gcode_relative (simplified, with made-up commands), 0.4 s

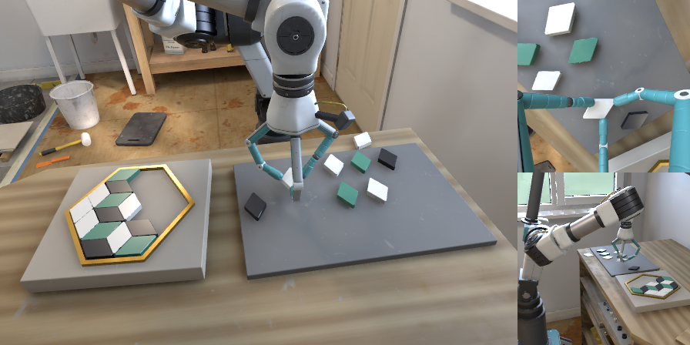R 516 -19 16, 0 0 -100, 48 -88 0, 36, tips 0 -23 165, 22 12 167, -22 12 166. Base. Camera 994 -83 458, -77 1 -63, 5 100 -5

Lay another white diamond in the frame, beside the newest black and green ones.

G91 G1 X-7.6 Y-86.8 Z7.0 A-0.2 B0.0 C0.5 S20.9
